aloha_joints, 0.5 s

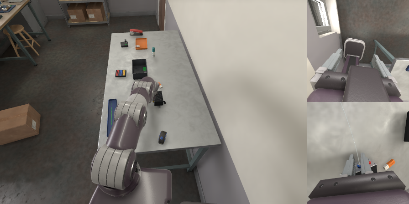R joints 97 86 10 41 24 27 52, 25 -780 841, 14 -32 -94, 16 -93 34, 20. L joints -29 36 19 96 0 29 29, 413 -12 1015, 0 0 -100, 0 -100 0, 94. Torso joints 846. Camera -54 -79 1714, 4 -61 -79, -100 -7 0
[-0.511, 0.633, 0.333, 1.675, 0.002, 0.501, 0.508, 1.00, 1.700, 1.509, 0.171, 0.714, 0.420, 0.471, 0.901, 0.21, 0.846]

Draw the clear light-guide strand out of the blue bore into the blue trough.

[-0.511, 0.633, 0.333, 1.674, 0.002, 0.502, 0.509, 1.00, 1.699, 1.542, 0.152, 0.685, 0.410, 0.481, 0.914, 0.21, 0.846]
